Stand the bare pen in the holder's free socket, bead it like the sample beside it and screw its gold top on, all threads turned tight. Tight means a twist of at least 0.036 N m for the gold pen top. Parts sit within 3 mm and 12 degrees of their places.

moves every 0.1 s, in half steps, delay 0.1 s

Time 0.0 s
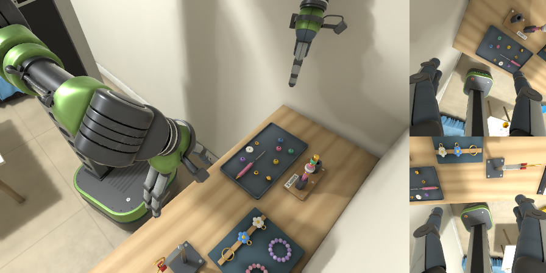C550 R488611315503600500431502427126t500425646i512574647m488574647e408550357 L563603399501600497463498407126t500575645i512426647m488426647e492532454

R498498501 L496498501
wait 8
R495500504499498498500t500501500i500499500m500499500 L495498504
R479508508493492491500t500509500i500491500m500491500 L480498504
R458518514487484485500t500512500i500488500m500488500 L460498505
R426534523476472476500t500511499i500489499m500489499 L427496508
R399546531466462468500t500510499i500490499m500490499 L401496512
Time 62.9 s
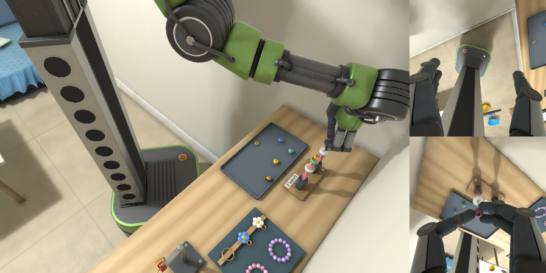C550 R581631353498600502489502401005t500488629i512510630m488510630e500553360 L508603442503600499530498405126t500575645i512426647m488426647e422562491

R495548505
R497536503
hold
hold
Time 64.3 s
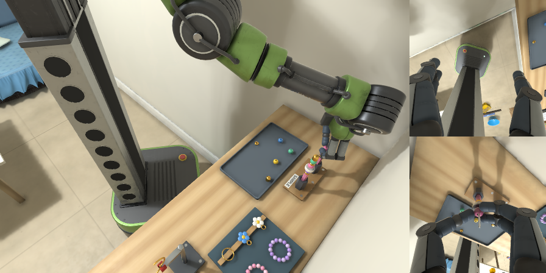C550 R580639354498600502489502401010t500485629i512512630m488512631e502551359 L508603442503600499530498405126t500575645i512426647m488426647e422562492

hold
hold
hold
hold
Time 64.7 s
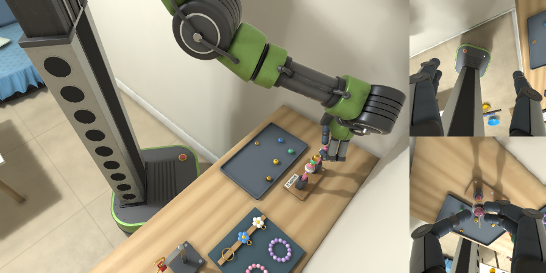C550 R580639354498600502489502401020t500481629i512518631m488518631e502551359 L508603442503600499530498405126t500575645i512426647m488426647e422562492

R499486502
R499464502
R483440505
R454420507500498500500
R430434516497484490500
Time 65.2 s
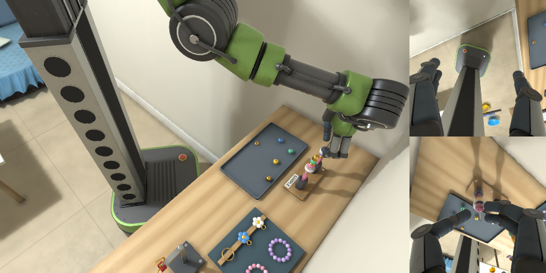C550 R579632354498600502489502401020t500481629i512518631m488518631e497555361 L508603442502600499530498405126t500575645i512426647m488426647e422562492

R416468526493460475500
R417504536487438462500
R427528542482424457500
R436540545478416460500
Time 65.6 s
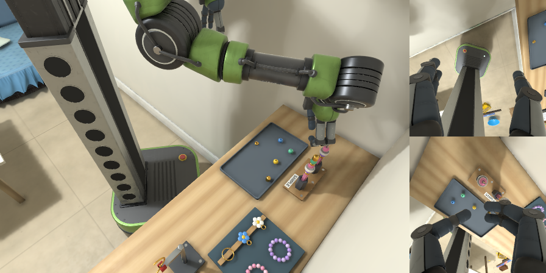C550 R566627358514599499513497401020t500481629i512518631m488518631e477562368 L507603442503600499530498405126t500575645i512426647m488426647e422562491

R442548546475412470500
R442556546474408482500
R442562546474408497500
R442566546476408511500
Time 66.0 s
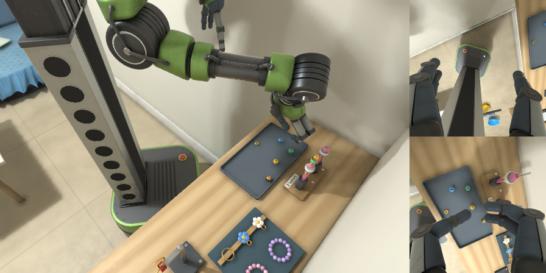C550 R557636366532595497559478423020t500481629i512518631m488518631e466564372 L508603442502600499530498405126t500575645i512426647m488426647e422562491

R446568545480410524500
R450570543484412538500
R456570542488416547500
R460564536492426550500
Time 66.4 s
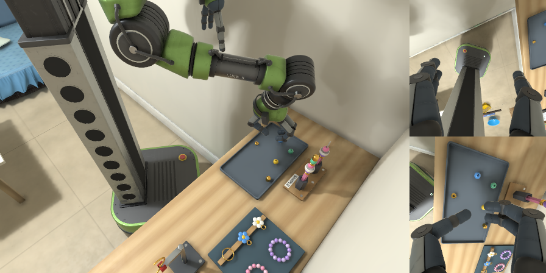C550 R548648374518598500593483468020t500481629i512518631m488518631e475563373 L508603442503600499530498405126t500575645i512426647m488426647e422562491

R467552530496438545500
R475534522499458532500
R484518511501478518500
R491506505
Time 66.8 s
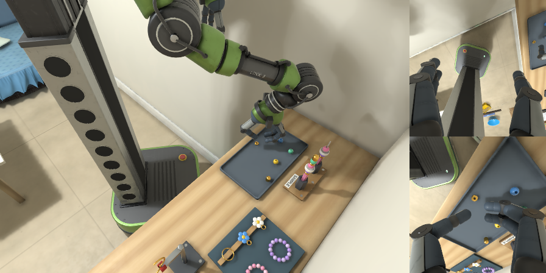C550 R542657379494600499600506502020t500481629i512518631m488518631e489559376 L508603442502600499530498405126t500575645i512426647m488426647e422562491

R496500499501498502500
hold
hold
R500512500
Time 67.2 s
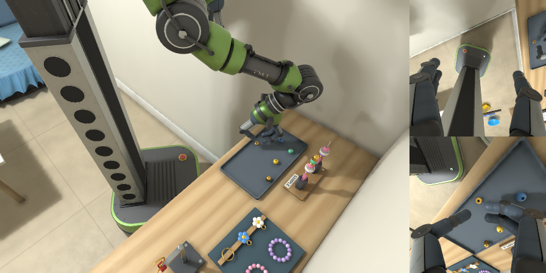C550 R541658379492600499600508504020t500481629i512518631m488518631e490558376 L507603442503600499530498405126t500575645i512426647m488426647e422562491

R500524500
R498532501
R498532499
R498526499
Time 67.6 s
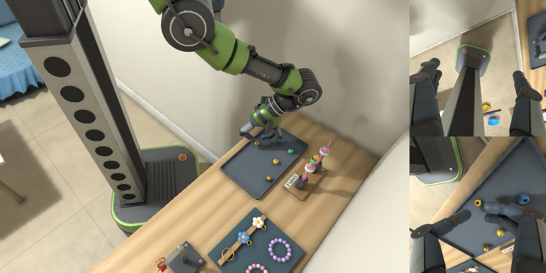C550 R542662379492600499600508504020t500481629i512518631m488518631e495556376 L508603442503600499530498405126t500575645i512426647m488426647e422562491

R498518499
hold
hold
hold
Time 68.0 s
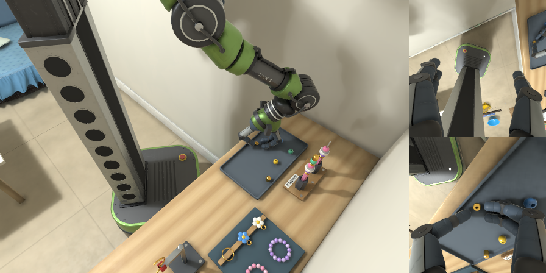C550 R542665378492600499600508504020t500481629i512518631m488518631e498555376 L508603442503600499530498405126t500575645i512426647m488426647e422562491

hold
Rt500505500i500495500m500495500
hold
Rt500505500i500495500m500495500
Rt500505500i500495500m500495500
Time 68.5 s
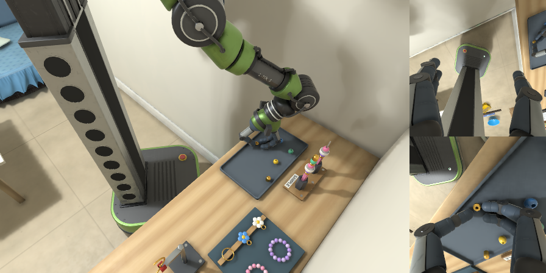C550 R542665378492600499600508504011t500485629i512514631m488514631e498555376 L508603442503600499530498405126t500575645i512426647m488426647e422562491

Rt500505500i500495500m500495500
Rt500505500i500495500m500495500
Rt500505500i500495500m500495500
Rt500501500i500499500m500497500
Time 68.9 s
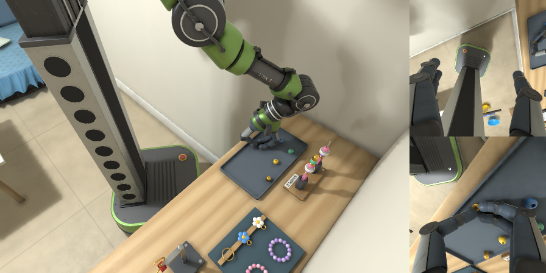C550 R542665379492600499600508504002t500490630i512510631m488508631e498555376 L508603442503600499530498405126t500575645i512426647m488426647e422562491

Rt500502498i500498498m500499499
Rt500503497i500497497m500499498
hold
Rt500504498i500495498m500499499
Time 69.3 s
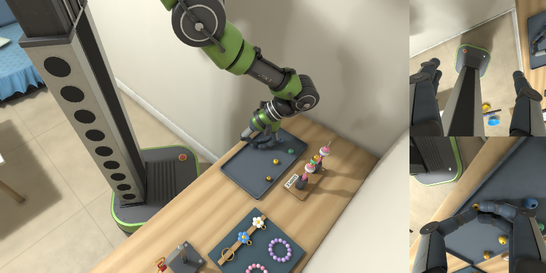C550 R542665378492600499600508504001t500490629i512511631m488506629e498555376 L508603442503600499530498405126t500575645i512426647m488426647e422562491

hold
hold
Rt500502499i500497499
Rt500500499i500500499
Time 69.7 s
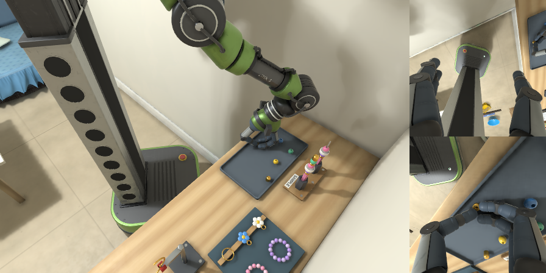C550 R542665379492600499600508504001t500490629i512511631m488506629e498555376 L508603442503600499530498405126t500575645i512426647m488426647e422562491

Rt500498500i500502500m500502500
Rt500497500i500503500m500504500
Rt500494500i500506500m500508500
Rt500492500i500507500m500511501
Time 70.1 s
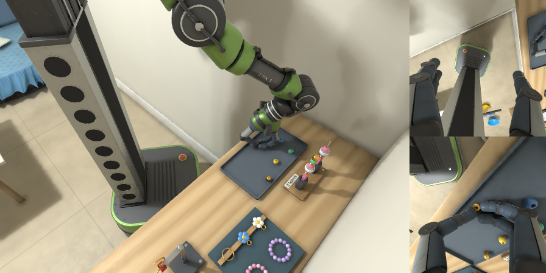C550 R542665378492600499600508504007t500487629i512514631m488509629e498555376 L508603442503600499530498405126t500575645i512426647m488426647e422562491

hold
hold
hold
Rt500499500i500500499
hold
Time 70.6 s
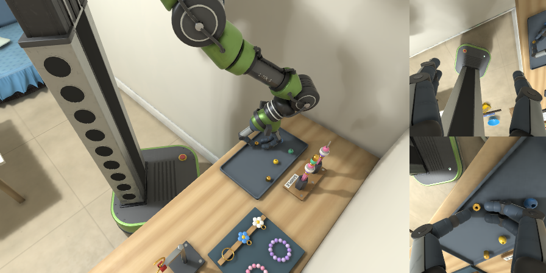C550 R542665379492600499600508504021t500480629i512518630m488518630e498555376 L508603442503600499530498405126t500575645i512426647m488426647e422562491

hold
R499498502
R497498505502500499500
hold
hold
R498500501
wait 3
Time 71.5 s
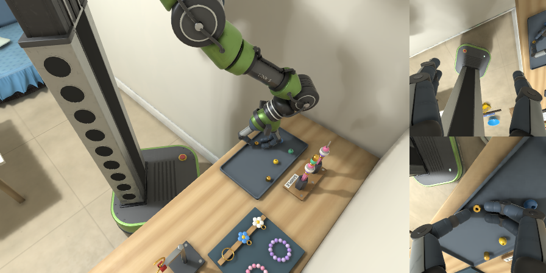C550 R542665379492600500600508504021t500480629i512518630m488518630e498555376 L508603442503600499530498405126t500575645i512426647m488426647e422562491

Rt500505500i500495500m500496500
hold
Rt500505500m500496500
Rt500505500i500495500m500496500
Rt500505500i500495500m500496500
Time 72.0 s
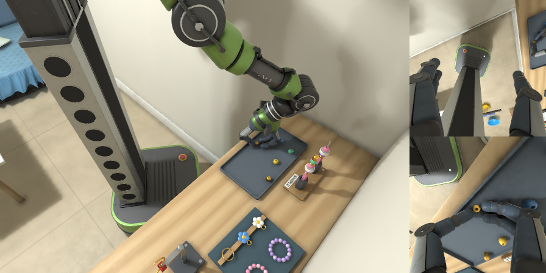C550 R542665379492600500600508504011t500486629i512514630m488514630e498555376 L508603442503600499530498405126t500575645i512426647m488426647e422562491

Rt500505500i500495500m500496500
Rt500505500i500495500m500496500
Rt500499500i500501500m500496500
Rm500496501
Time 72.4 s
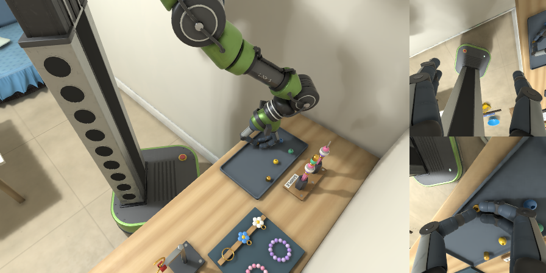C550 R542665379492600500600508504003t500490630i512510631m488509630e497555376 L508603442503600499530498405126t500575645i512426647m488426647e422562491

Ri500500499m500496500
Rt500503499i500497499m500500499
Rt500505498i500496499m500500499
hold
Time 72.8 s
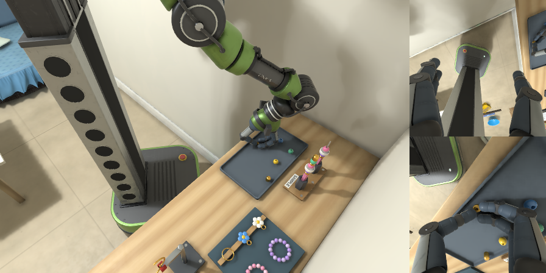C550 R542665379492600500600508504001t500490629i512511631m488507630e498555376 L508603442503600499530498405126t500575645i512426647m488426647e422562491

Ri500496498
hold
hold
R498494499
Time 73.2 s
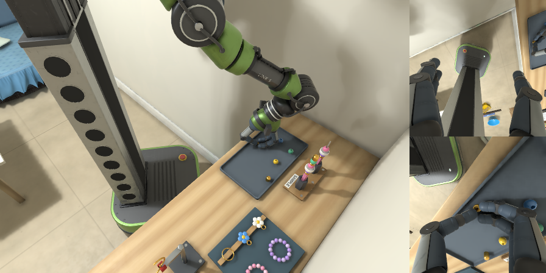C550 R542665379492600500600508504001t500491629i512511631m488507630e498555376 L508603442503600499530498405126t500575645i512426647m488426647e422562491

R498486499499500498500
R499470498499502496500
R505452495500510492500
R518436484500530477500
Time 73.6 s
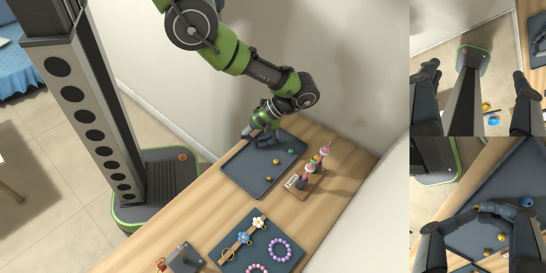C550 R542661379494600500600506502001t500491629i512511631m488507630e491558375 L508603442502600499530498405126t500575645i512426647m488426647e422562491

R532426474502554462500
R542424465505570453500
R549424459509580452500
R556426457515584456500
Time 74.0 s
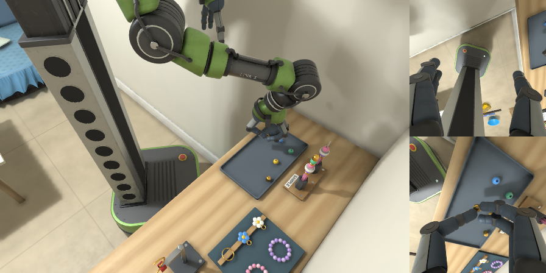C550 R549648374518598500592483466001t500491629i512511631m488507630e474563373 L507603442503600499530498405126t500575645i512426647m488426647e422562491

R560428456519588465500
R564430455523588479500
R566434454525590493500
R568438454527588509500
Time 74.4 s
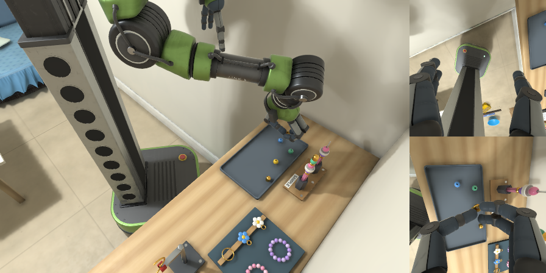C550 R561636366532595497559478422001t500491629i512511631m488507630e470564371 L508603442502600499530498405126t500575645i512426647m488426647e422562491

R568444454528588519500
R566452454528584532500i500495497
R561456458526580538500
R552464464519568538500
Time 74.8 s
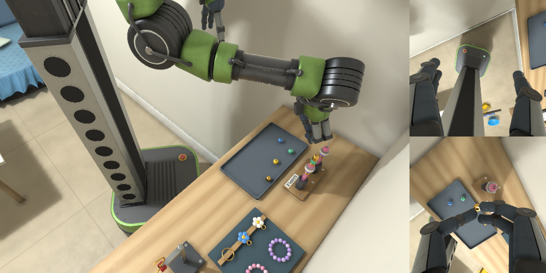C550 R572628358516599501514498401001t500491629i512511631m488507630e484560365 L508603442503600499530498405126t500575645i512426647m488426647e422562491

R540472472513554532500
R522482483508534521500t500502500
hold
R500494500
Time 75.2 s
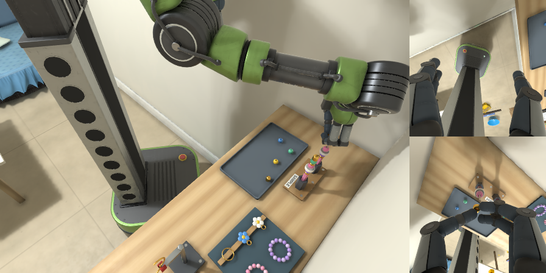C550 R578625354501600505489505401001t500490630i512510631m488507630e494556361 L508603442502600499530498405126t500575645i512426647m488426647e422562492

Rt500503498i500495498
hold
hold
R498500501501518502500
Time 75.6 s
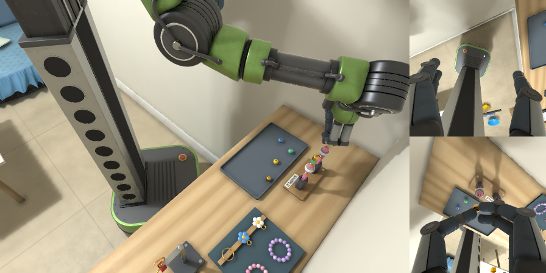C550 R578624354501600505489505401001t500490630i512510631m488507630e494556361 L508603442503600499530498405126t500575645i512426647m488426647e422562491

R499498502504538505500
R499498502509558508500
R501498502511570509500
R501500502516580512500
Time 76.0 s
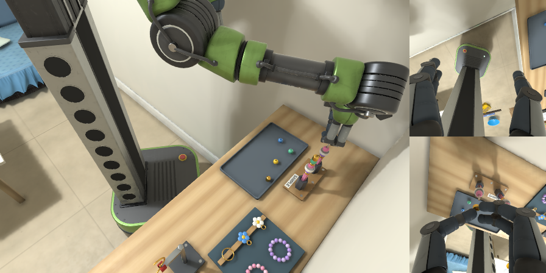C550 R578624354499600509460507409001t500490630i512510631m488507630e491557362 L508603442503600499530498405126t500575645i512426647m488426647e422562491

R502498501518586512500
R502500501524590510500
R504500501527590507500
R504502499528588504500
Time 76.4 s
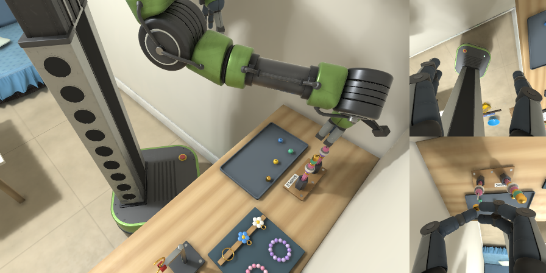C550 R579625355500598522419513442001t500490630i512510631m488507630e485560363 L508603442503600499530498405126t500575645i512426647m488426647e422562491

R504500499527582501500
R502502499525572499500
R500502500522560496500
R500500500513540496500
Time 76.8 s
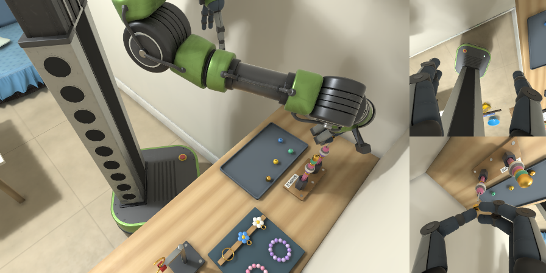C550 R580625355512593535403518486001t500490630i512510631m488507630e477562365 L508603442503600499530498405126t500575645i512426647m488426647e422562491

hold
hold
hold
hold
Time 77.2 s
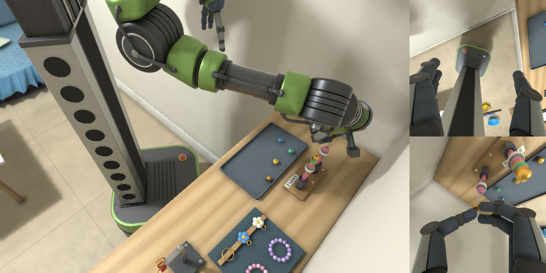C550 R580625355516592536402519495001t500490630i512510631m488507630e475563366 L508603442503600499530498405126t500575645i512426647m488426647e422562491

R498502501499500504500
R498506501498500509500
R498508501
R498510501
R498510501
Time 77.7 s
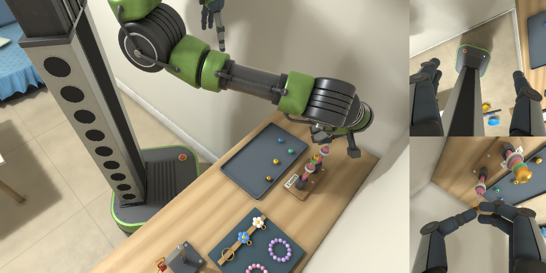C550 R580626355513593535401516495001t500490630i512510631m488507630e476562366 L508603442503600499530498405126t500575645i512426647m488426647e422562491

R498510501
R498510501t500504497i500496498m500499499
R498512501
R497520503
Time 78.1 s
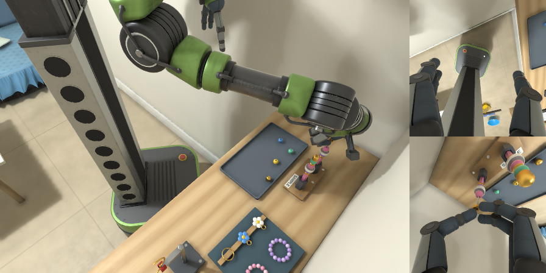C550 R580628354513593535401515495001t500490630i512510631m488506629e477562365 L508603442503600499530498405126t500575645i512426647m488426647e422562491

R497528505
R497526505
R497522503
hold
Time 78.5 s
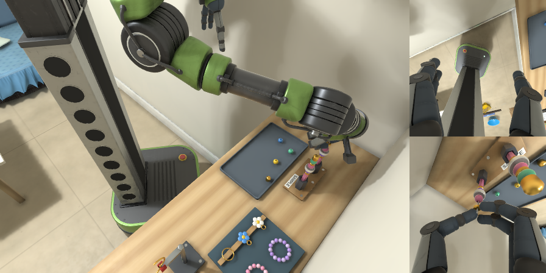C550 R580633355513593535401515495000t500491629i512511631m488506629e478562365 L508603442503600499530498405126t500575645i512426647m488426647e422562491

hold
hold
hold
Rt500501500i500497499
Rt500499500i500499500
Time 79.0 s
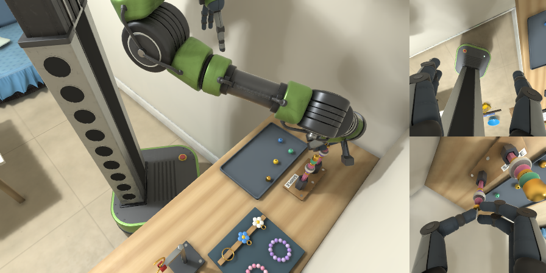C550 R580634355513593535401515495001t500491629i512511631m488506629e478562365 L508603442503600499530498405126t500575645i512426647m488426647e422562491

R499502502t500498500i500502500m500502500
Rt500497500i500503500m500503500
R498500501500500500500t500496500i500505500m500505500
Rt500492500i500508500m500510501
